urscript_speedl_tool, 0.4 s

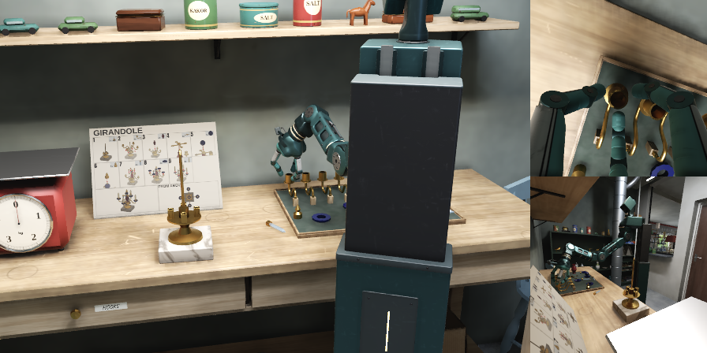R 76 666 1889, -5 95 31, 100 5 1, 39, tips 0 -28 153, 24 14 152, -24 14 152. Base. Camera 761, 0 34 94, 100 1 0

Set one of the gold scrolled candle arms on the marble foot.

speedl(in_tool([-0.005, 0.000, 0.015, 0.00, 0.00, 0.00]), a=5)
rq_move(190)
set_thumb([0.000, 0.004, 0.000])
set_index([0.000, 0.000, 0.000])
set_middle([0.000, 0.000, 0.000])
set_base([0.000, 0.000, 0.000])
